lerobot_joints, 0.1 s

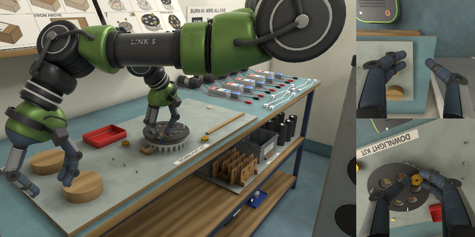R joints -45 15 60 -21 -108 -34, 391 44 77, 1 3 -100, 20 98 3, 14, tips 0 -16 144, 12 15 146, -12 16 146. L joints 28 -18 106 -36 -68 -115, 315 414 132, 0 0 -100, 8 100 0, 36, tips 0 27 145, 12 -26 147, -12 -26 146. Torso joints 834. Base. Camera -129 582 425, 60 -70 -38, -76 -65 0
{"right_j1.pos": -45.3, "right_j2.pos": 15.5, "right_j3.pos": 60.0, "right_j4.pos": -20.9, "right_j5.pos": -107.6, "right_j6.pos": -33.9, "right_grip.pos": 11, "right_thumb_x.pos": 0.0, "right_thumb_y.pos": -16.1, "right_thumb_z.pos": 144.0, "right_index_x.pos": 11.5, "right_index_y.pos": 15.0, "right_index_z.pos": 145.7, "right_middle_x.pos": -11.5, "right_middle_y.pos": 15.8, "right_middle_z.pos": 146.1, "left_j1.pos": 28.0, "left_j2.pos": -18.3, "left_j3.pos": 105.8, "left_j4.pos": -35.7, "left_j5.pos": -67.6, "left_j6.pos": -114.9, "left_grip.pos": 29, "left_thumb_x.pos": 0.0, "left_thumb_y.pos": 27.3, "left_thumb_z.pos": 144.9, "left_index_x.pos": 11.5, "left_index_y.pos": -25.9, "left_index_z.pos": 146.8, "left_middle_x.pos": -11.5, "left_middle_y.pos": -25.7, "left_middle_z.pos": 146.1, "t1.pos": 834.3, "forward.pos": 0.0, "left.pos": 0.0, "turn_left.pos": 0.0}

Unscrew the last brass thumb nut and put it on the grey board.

{"right_j1.pos": -48.9, "right_j2.pos": 9.5, "right_j3.pos": 68.1, "right_j4.pos": -35.9, "right_j5.pos": -92.5, "right_j6.pos": -65.8, "right_grip.pos": 0, "right_thumb_x.pos": 0.0, "right_thumb_y.pos": -1.1, "right_thumb_z.pos": 137.8, "right_index_x.pos": 11.5, "right_index_y.pos": 5.0, "right_index_z.pos": 141.8, "right_middle_x.pos": -11.5, "right_middle_y.pos": 4.3, "right_middle_z.pos": 141.9, "left_j1.pos": 28.0, "left_j2.pos": -18.2, "left_j3.pos": 105.7, "left_j4.pos": -35.7, "left_j5.pos": -67.7, "left_j6.pos": -114.9, "left_grip.pos": 28, "left_thumb_x.pos": 0.0, "left_thumb_y.pos": 27.3, "left_thumb_z.pos": 144.9, "left_index_x.pos": 11.5, "left_index_y.pos": -26.0, "left_index_z.pos": 146.7, "left_middle_x.pos": -11.5, "left_middle_y.pos": -25.8, "left_middle_z.pos": 146.1, "t1.pos": 834.3, "forward.pos": 0.2, "left.pos": 0.1, "turn_left.pos": 0.0}
